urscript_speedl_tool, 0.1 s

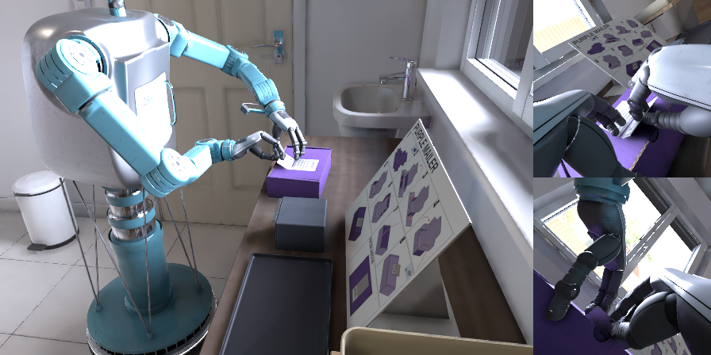R 22 503 1103, 84 50 -21, 48 -87 -12, 0, tips 14 41 123, 21 52 124, 4 52 125. L 44 517 1142, 3 95 -32, -66 25 70, 70, tips 15 -1 124, 21 -90 126, 5 -82 123. Base. Camera 586, -2 46 89, 100 4 0

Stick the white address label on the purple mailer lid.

speedl(in_tool([0.000, 0.000, 0.000, 0.00, 0.00, 0.00]), a=5) # right
rq_move(254) # right
set_thumb([0.000, 0.000, 0.000]) # right
set_index([0.000, 0.000, 0.000]) # right
set_middle([0.000, 0.000, 0.000]) # right
speedl(in_tool([0.000, 0.000, 0.000, 0.00, 0.00, 0.00]), a=5) # left
rq_move(51) # left
set_thumb([0.000, 0.000, 0.000]) # left
set_index([0.000, 0.000, 0.000]) # left
set_middle([0.000, -0.016, -0.002]) # left
set_base([0.000, 0.000, 0.00])
